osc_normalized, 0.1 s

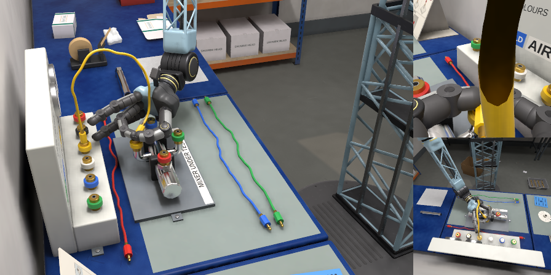R 766 -4 901, 70 67 -24, 70 -71 5, 0, tips 0 -11 155, 30 100 174, 0 5 157, -30 105 172. Base. Camera 998 957 1574, -33 -75 -57, -91 40 0

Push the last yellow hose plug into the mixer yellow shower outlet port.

[0.000, 0.000, 0.019, 0.000, 0.000, 0.000, 1.00, 0.000, 0.000, 0.000, 0.000, -0.007, 0.006, 0.000, 0.000, 0.000, 0.000, -0.016, 0.004, 0.000, 0.000, 0.000]
